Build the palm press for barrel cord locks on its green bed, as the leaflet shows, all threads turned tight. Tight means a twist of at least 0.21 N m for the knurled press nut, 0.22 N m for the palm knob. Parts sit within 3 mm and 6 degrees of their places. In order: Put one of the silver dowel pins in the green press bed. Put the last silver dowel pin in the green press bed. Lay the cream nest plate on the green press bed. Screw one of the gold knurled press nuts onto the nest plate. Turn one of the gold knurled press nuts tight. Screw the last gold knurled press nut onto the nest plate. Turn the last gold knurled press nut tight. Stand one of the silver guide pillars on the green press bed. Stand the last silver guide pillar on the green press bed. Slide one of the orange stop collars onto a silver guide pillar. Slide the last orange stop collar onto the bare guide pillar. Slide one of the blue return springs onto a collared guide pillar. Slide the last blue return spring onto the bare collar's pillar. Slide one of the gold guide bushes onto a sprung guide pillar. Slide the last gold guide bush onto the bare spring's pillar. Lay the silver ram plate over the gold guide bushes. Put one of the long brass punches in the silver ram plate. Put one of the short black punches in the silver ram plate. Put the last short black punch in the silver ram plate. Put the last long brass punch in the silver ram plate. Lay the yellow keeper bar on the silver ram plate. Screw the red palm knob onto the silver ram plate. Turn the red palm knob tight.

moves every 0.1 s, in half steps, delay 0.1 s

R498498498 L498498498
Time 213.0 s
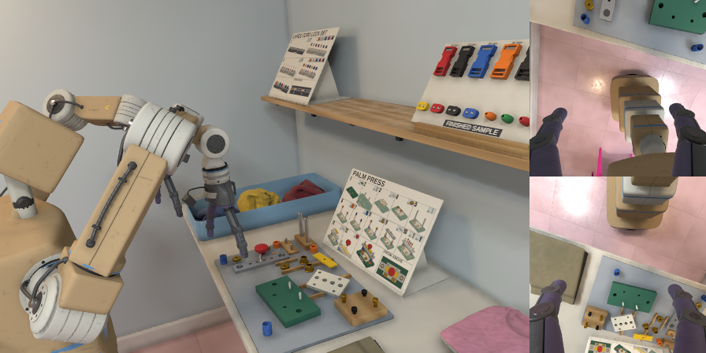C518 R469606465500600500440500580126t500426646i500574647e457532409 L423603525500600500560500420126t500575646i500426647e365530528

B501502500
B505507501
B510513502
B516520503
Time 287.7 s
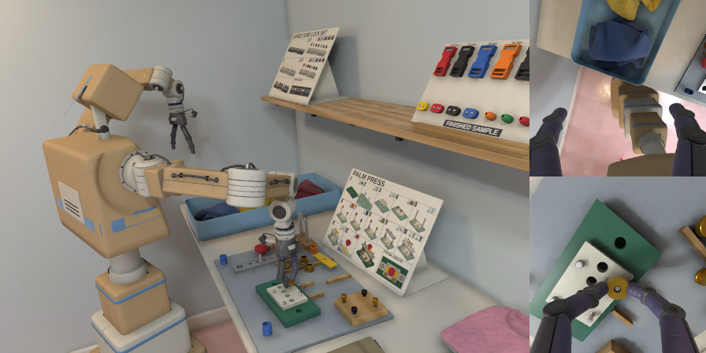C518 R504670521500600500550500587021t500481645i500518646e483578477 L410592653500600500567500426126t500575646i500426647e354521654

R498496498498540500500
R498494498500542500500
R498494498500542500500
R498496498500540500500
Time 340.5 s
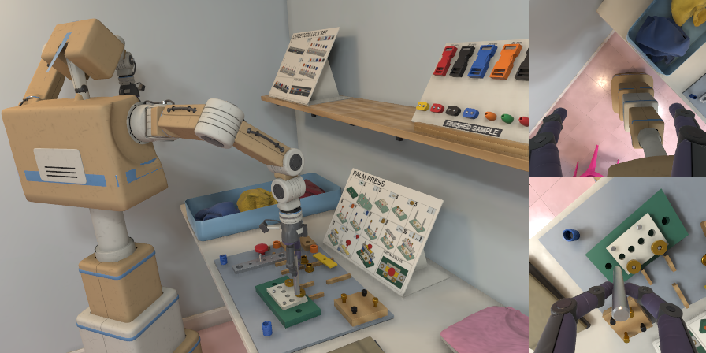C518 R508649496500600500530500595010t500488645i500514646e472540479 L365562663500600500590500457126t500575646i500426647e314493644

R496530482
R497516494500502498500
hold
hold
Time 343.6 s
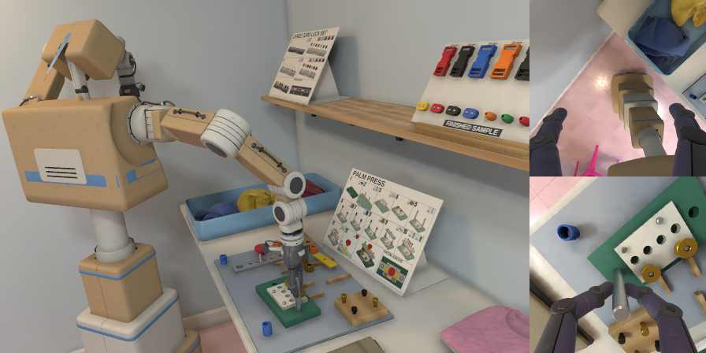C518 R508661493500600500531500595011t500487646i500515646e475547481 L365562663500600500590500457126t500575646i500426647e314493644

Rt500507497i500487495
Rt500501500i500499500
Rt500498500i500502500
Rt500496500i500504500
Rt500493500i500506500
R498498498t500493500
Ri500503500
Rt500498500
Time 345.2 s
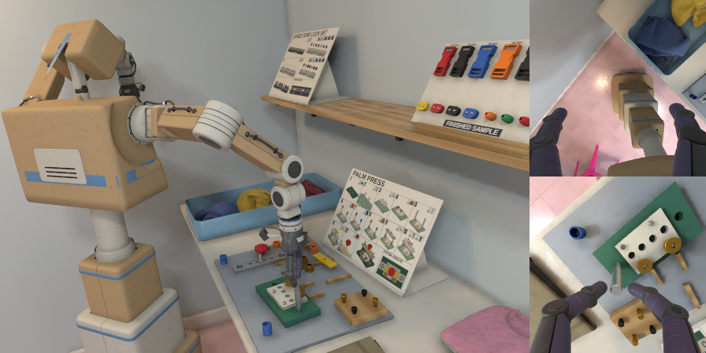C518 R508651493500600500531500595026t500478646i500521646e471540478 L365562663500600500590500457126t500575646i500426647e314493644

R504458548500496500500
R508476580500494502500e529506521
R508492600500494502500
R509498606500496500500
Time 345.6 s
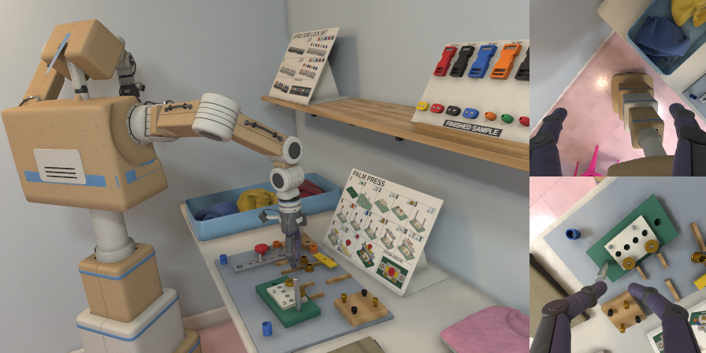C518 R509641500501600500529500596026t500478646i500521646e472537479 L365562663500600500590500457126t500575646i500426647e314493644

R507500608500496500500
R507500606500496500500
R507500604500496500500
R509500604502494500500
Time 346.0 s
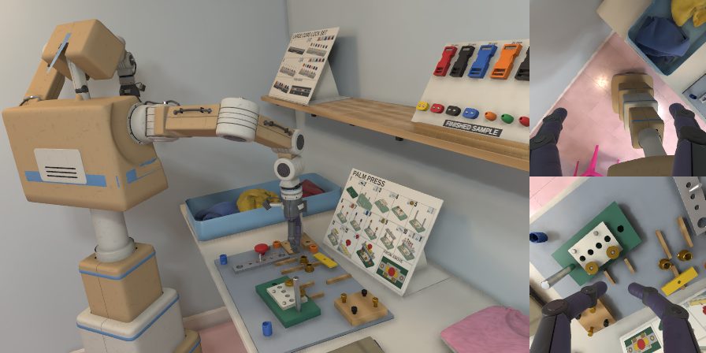C518 R511641525500600499525501597026t500478646i500521646e483542490 L365562663500600500590500457126t500575646i500426647e314493644

R509500604
R509500606500496500500
R509500608500496500500
R509500608500494498500
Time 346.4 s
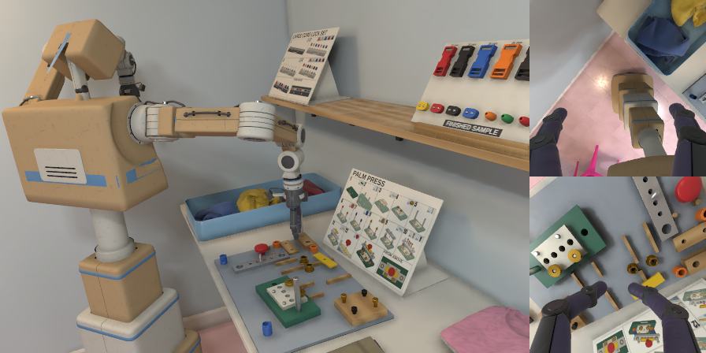C518 R514642547500600500522500597026t500478646i500521646e493546505 L365562663500600500590500457126t500575646i500426647e314493644

R509498606502494498500
R507498604e522514596
R507500606500496500500e515512607
R509498608500494498500
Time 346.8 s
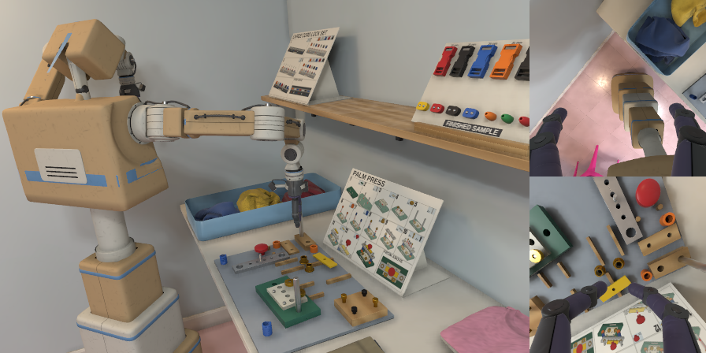C518 R516643569499600500519500598026t500478646i500521646e498551523 L365562663500600500590500457126t500575646i500426647e313493644

R509500606
R507500606502496498500
R506500596502496500500e484502613
R506500582500494498500
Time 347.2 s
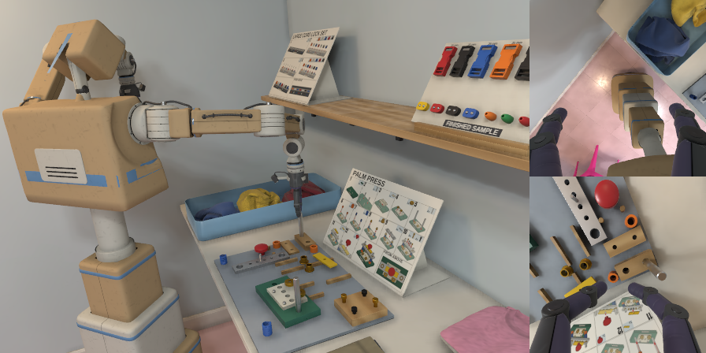C518 R518643591499600500516500599026t500478646i500521646e499554546 L365562663500600500590500457126t500575646i500426647e314493644

R506500562500494498500
R501508538502496498500
R500508520502496498500
hold
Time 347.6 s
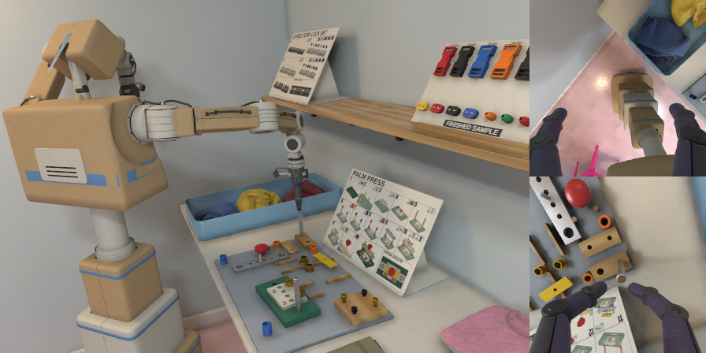C518 R520645605499600500512500599026t500478646i500521646e494554563 L365562663500600500590500457126t500575646i500426647e313493644

hold
hold
hold
hold
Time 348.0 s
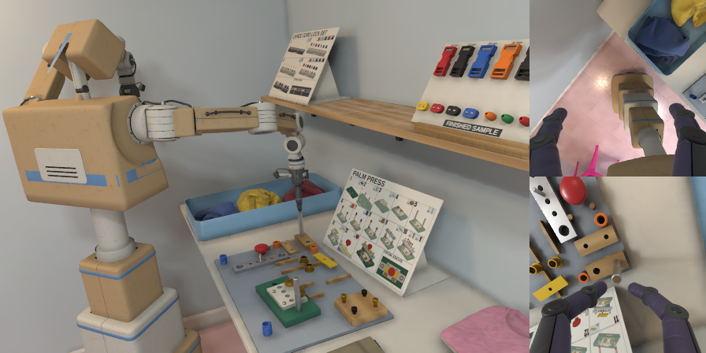C518 R520645606500600500511500599026t500478646i500521646e493555564 L365562663500600500590500457126t500575646i500426647e313493644

hold
R493496495
hold
hold
hold
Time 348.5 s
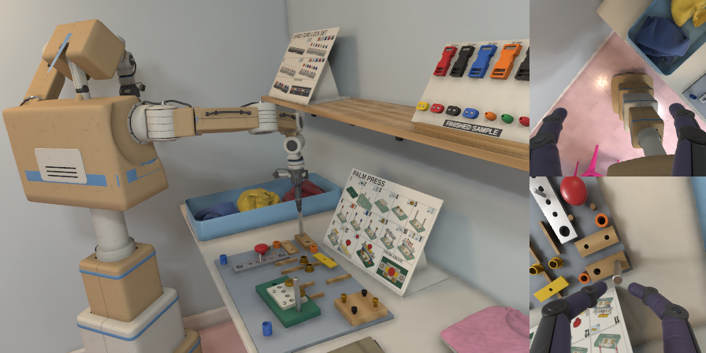C518 R520645606500600500511500599026t500478646i500521646e494555563 L365562663500600500590500457126t500575646i500426647e313493644

R496506499
R494518497
R496528497
R496534499
R496544499
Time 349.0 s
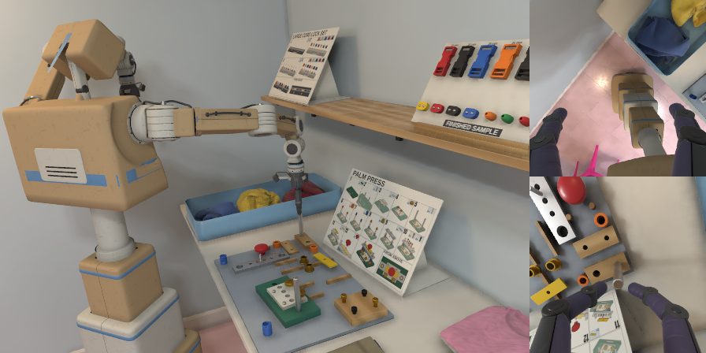C518 R520649606500600500511500599026t500478646i500521646e493557564 L365562663500600500590500457126t500575646i500426647e313493644

R496548499
R496542499
R496532499
R498518496
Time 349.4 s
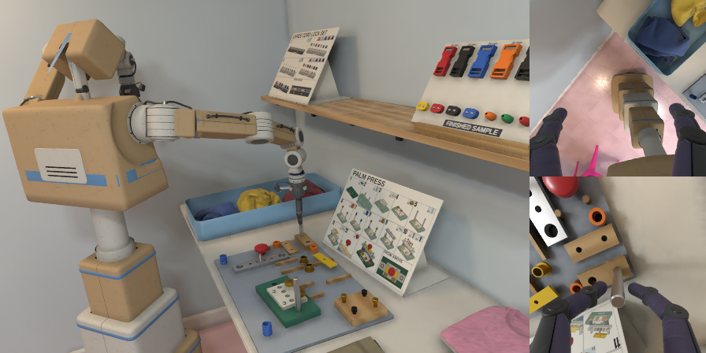C518 R519659606500600500511500599026t500478646i500521646e490563568 L365562663500600500590500457126t500575646i500426647e313493644

R496508499
hold
R496498497
hold
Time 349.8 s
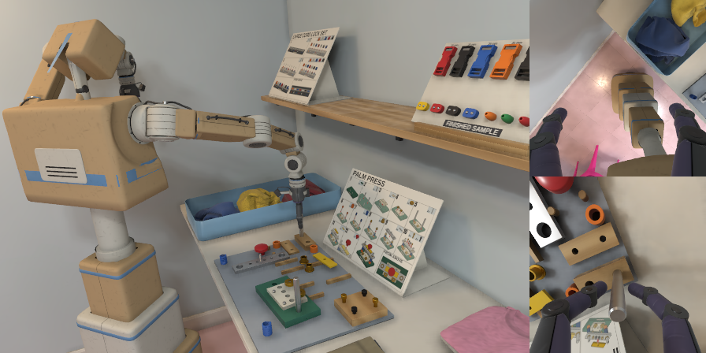C518 R519663606500600500511500599026t500478646i500521646e488566570 L365562663500600500590500457126t500575646i500426647e313493644

hold
Rt500505500i500496500
hold
Ri500496500
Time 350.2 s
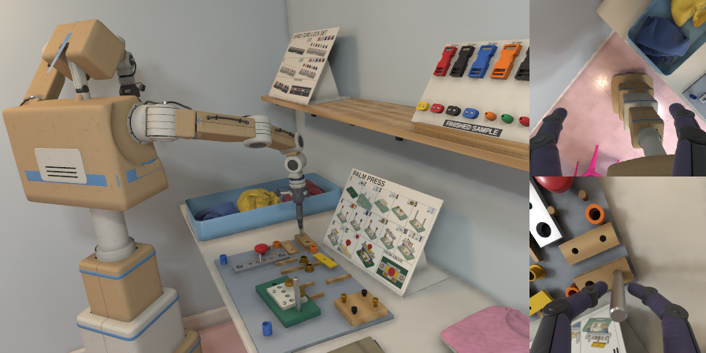C518 R520663606500600500511500599022t500481646i500520646e489566570 L365562663500600500590500457126t500575646i500426647e313493644

Rt500505500i500495500
Rt500505500
Ri500495500
Rt500502499i500496499
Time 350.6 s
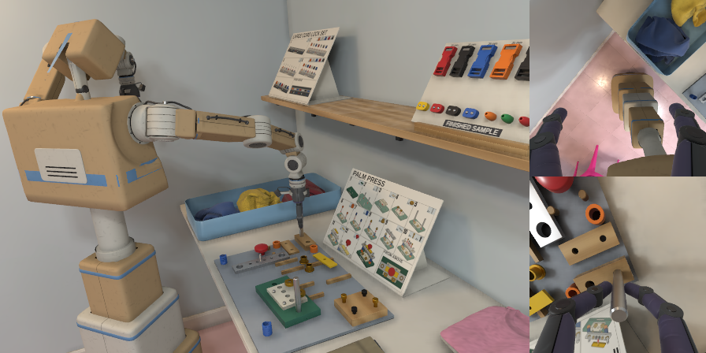C518 R520663606500600500511500599014t500486646i500516647e489566569 L365562663500600500590500457126t500575646i500426647e313493644

Rt500507497i500487495
Rt500514493i500479490
Rt500516493i500477489
R496494499t500516493i500477489
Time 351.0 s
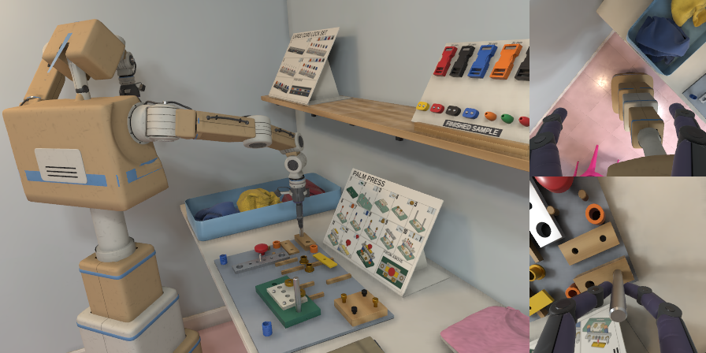C518 R520663606500600500511500599011t500487646i500514646e489566570 L365562663500600500590500457126t500575646i500426647e313493644

R496486499
R496478497
R496468497
R493460495
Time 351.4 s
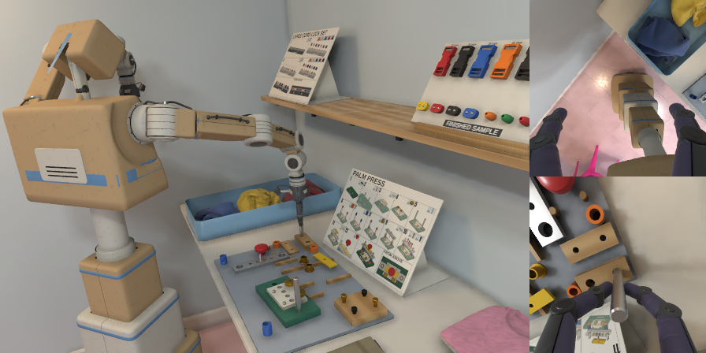C518 R520661606500600500511500599010t500487645i500514646e489564569 L365562663500600500590500457126t500575646i500426647e313493644

R488450481
R483448464
R473464431
R462482406e530480398
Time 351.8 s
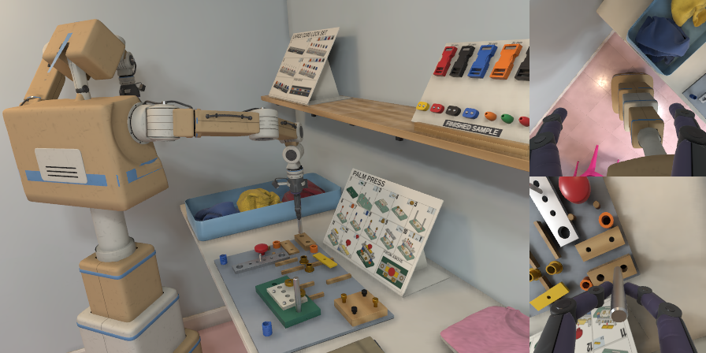C518 R518652601501600500511499599010t500487645i500514646e494559560 L365562663500600500590500457126t500575646i500426647e313493644

R459494394500498502500
R458496392
R458498390
R458498392498498502500
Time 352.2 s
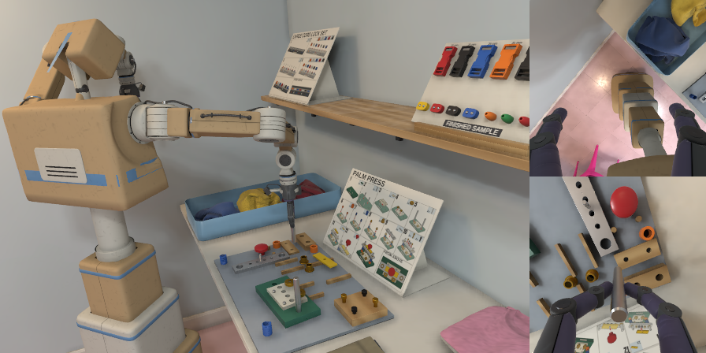C518 R510651580501600501510499599010t500487645i500514646e499555536 L365562663500600500590500457126t500575646i500426647e313492644

R458498392
R459498394
R459498394500498500500
R459498394
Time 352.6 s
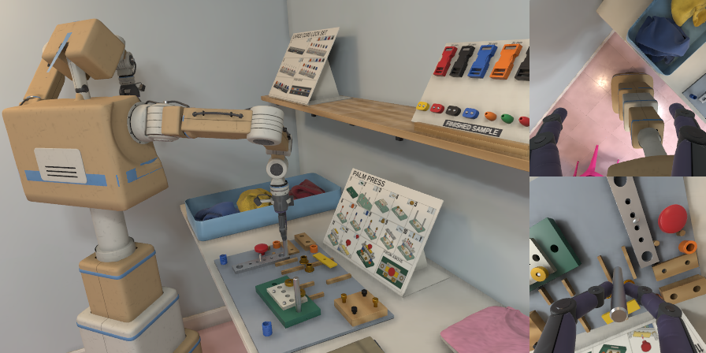C518 R502651557500600500509500600010t500487645i500514646e497551516 L365562663500600500590500457126t500575646i500426647e313493644

R459498394e466470420
R461498396e462474424
R465500410500498502500
R473504431
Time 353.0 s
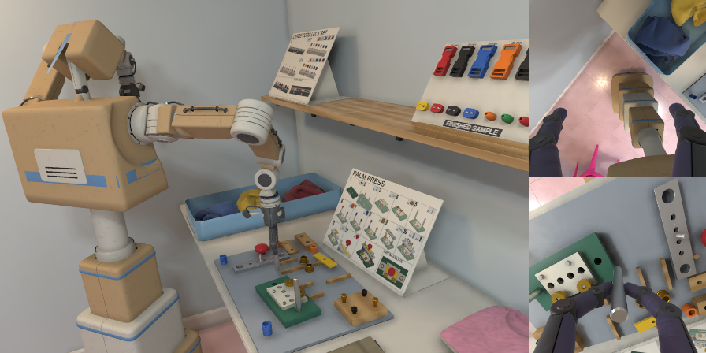C518 R494652536501600500508500600010t500487645i500514646e489545498 L365562663500600500590500457126t500575646i500426647e314493644

R482510454
R491512477
hold
hold
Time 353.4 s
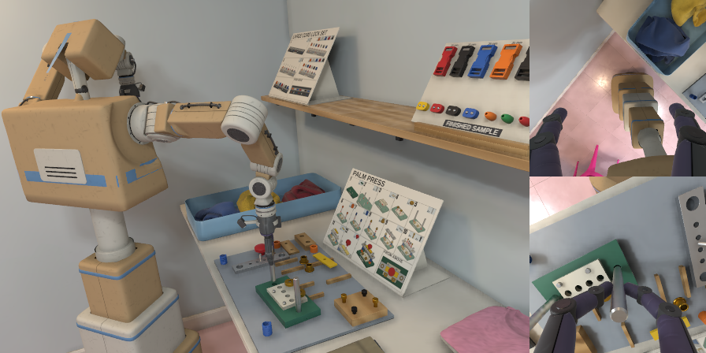C518 R491655528500600500508500600010t500487645i500514646e485542493 L365562663500600500590500457126t500575646i500426647e314493644

R496496499
hold
hold
R500500500
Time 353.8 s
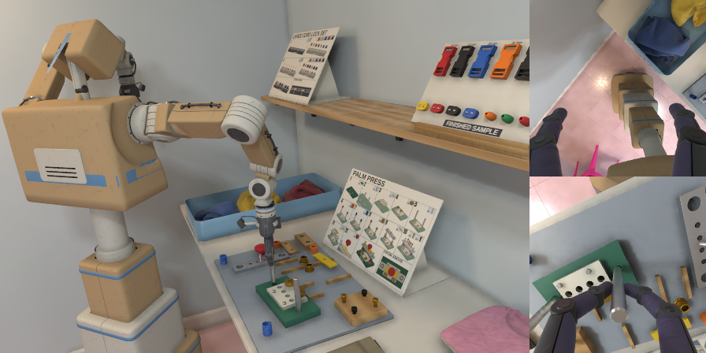C518 R491655528500600500508500600010t500487645i500514646e485542493 L365562663500600500590500457126t500575646i500426647e314493644

R500504502
R498506502
R498504500
R498504498
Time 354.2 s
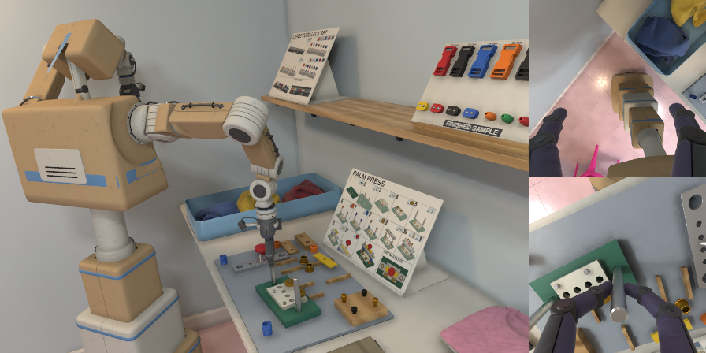C518 R492656528500600500508500600010t500487645i500514646e486543494 L365562663500600500590500457126t500575646i500426647e314493644

R498502498
R498502498
R498502498
R498504498
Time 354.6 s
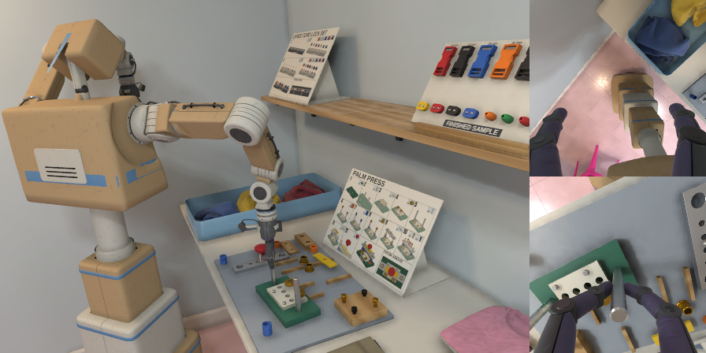C518 R492658528500600500508500600010t500487645i500514646e487543495 L365562663500600500590500457126t500575646i500426647e314493644

R496506500
R496506500
R498506498
R498504498
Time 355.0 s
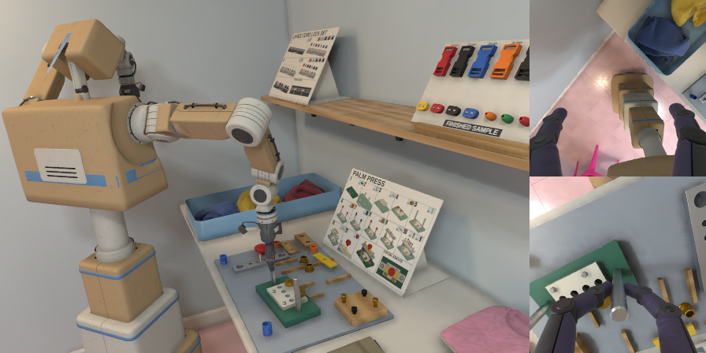C518 R492660528500600500508500600010t500487645i500514646e488544496 L365562663500600500590500457126t500575646i500426647e314493644

hold
R498498500
hold
hold
hold
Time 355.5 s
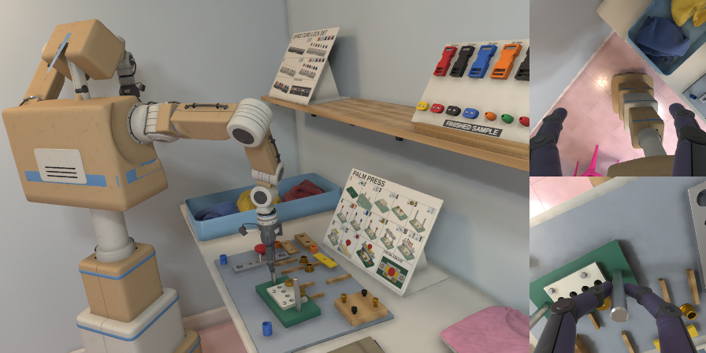C518 R492661528500600500508500600010t500487645i500514646e488545497 L365562663500600500590500457126t500575646i500426647e314493644

hold
hold
R498496500
R500496500
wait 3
Rt500508497i500488495
Rt500501500i500499500
Rt500498500i500502500
Rt500496500i500504500
Rt500489500i500510500
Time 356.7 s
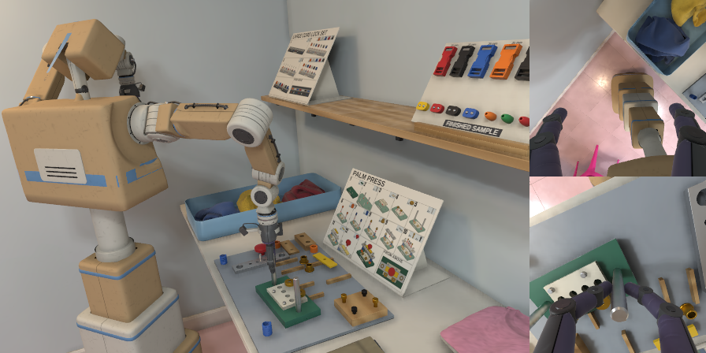C518 R492661528500600500508500600014t500485646i500516647e488545497 L365562663500600500590500457126t500575646i500426647e314493644

Rt500486500i500512500
Rt500490500i500509500
Rt500496500
hold
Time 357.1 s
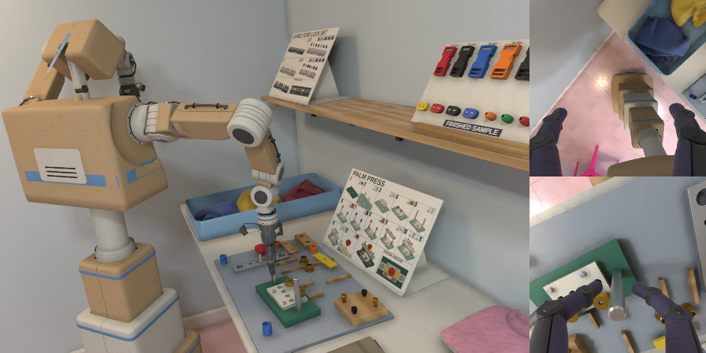C518 R492661528500600500508500600038t500472646i500526647e488545497 L365562663500600500590500457126t500575646i500426647e314493644

hold
R496492499
R498484498
R498470500
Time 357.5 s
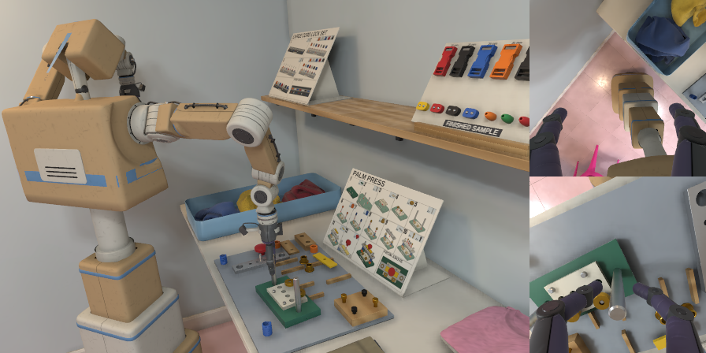C518 R492660528500600500508500600038t500472646i500527647e488544496 L365562663500600500590500457126t500575646i500426647e314493644

R498454500
R498442500
R498438498
R497440504500498500500e481486478
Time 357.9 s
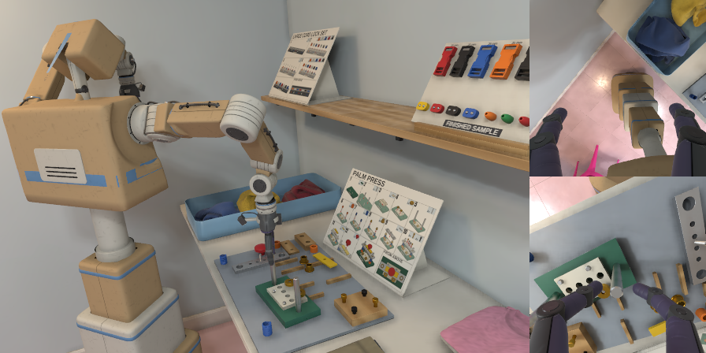C518 R492651528500600500508500600038t500472646i500527646e485541492 L365562663500600500590500457126t500575646i500426647e314493644

R498444518500496500500e491494489
R501460542498494500500e514510514
R501486572498494500500
R502508595498494500500
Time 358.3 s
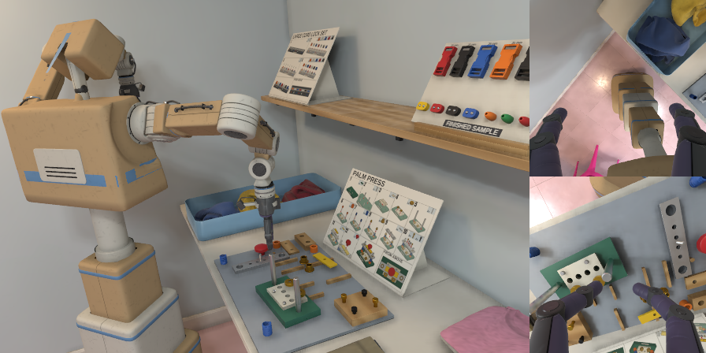C518 R492641534500600500504500600038t500472646i500527646e483539490 L365562663500600500590500457126t500575646i500426647e314493644

R502526598500494500500
R502536595500494500500
R501540593500494500500
R500540593500494498500
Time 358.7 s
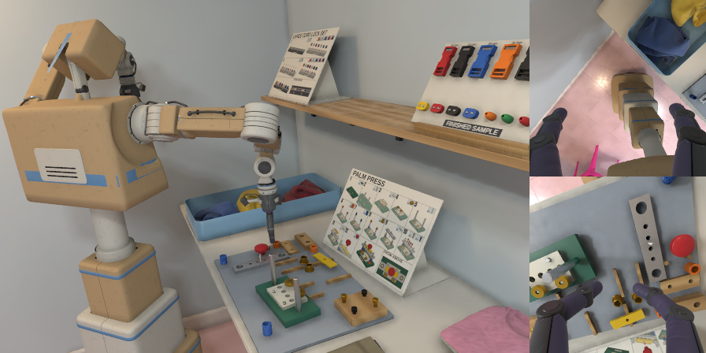C518 R493647552500600500501500600038t500472646i500527646e494548507 L365562663500600500590500457126t500575646i500426647e314493644

R500538593502494498500
R501538593502494498500
R503538592502494500500
R501540593500494500500e498534599
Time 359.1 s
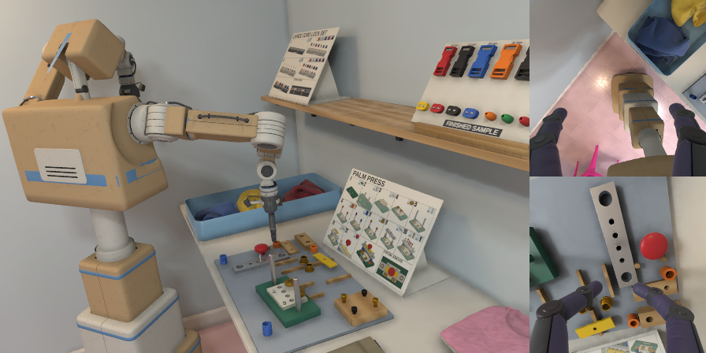C518 R494657574500600500496500600038t500472646i500527646e498557527 L365562663500600500590500457126t500575646i500426647e314493644

R501538591500494498500
R501536587502492498500
R501532572502494498500
R501526552502494498500
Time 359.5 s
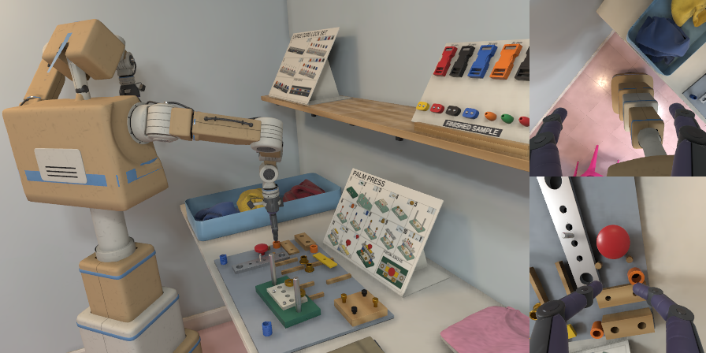C518 R495665593499600499491500600038t500472646i500527646e497564547 L365562663500600500590500457126t500575646i500426647e314493644

R500520532502494498500
R498512514502494498500
R497504504
hold
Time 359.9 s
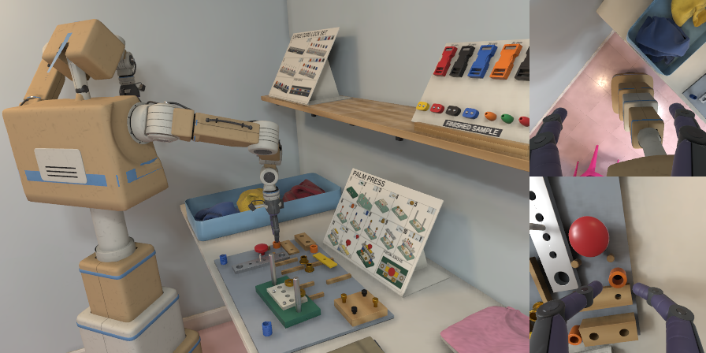C518 R495670599500600500487500599038t500472646i500527646e494568555 L365562663500600500590500457126t500575646i500426647e314493644

R498496498500500500500
hold
hold
R498508498
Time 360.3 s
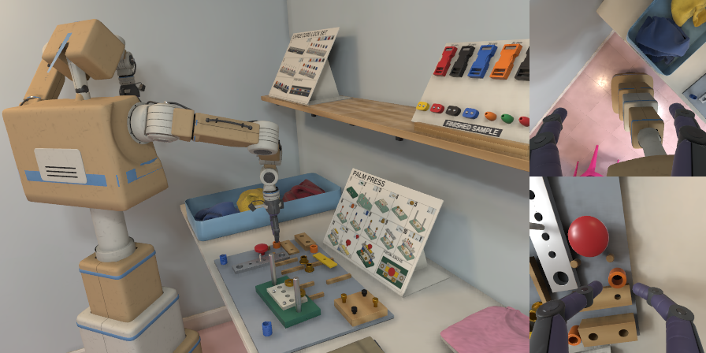C518 R495670599500600500487500599038t500472646i500527646e494568555 L365562663500600500590500457126t500575646i500426647e314493644

R500518498
R498524498
R498524498
R498520498
